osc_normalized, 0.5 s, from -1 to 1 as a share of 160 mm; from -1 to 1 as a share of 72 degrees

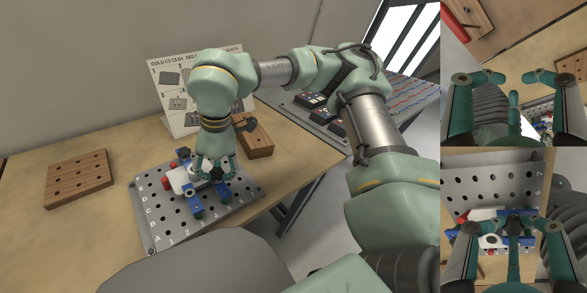R 369 -129 114, 0 -1 -100, -91 42 0, 30, tips 0 -23 146, 20 11 146, -20 12 146. L 342 427 214, 0 0 -100, 98 19 0, 30, tips 0 23 133, 20 -12 132, -20 -12 132. Base. Head -22 43. Camera 102 -30 470, 68 -27 -68, -37 -93 0

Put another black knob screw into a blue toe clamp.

[0.001, 0.002, -0.003, 0.002, -0.008, -0.764, 0.78, 0.000, 0.000, 0.000, 0.000, 0.000, 0.000, 0.000, 0.000, 0.000, 0.000, 0.000, 0.000, 0.000, 0.000, 0.000, 0.58, 0.000, 0.000, 0.000, 0.000, 0.000, 0.000, 0.000, 0.000, 0.000, 0.000, 0.000, 0.000, 0.000, 0.000]
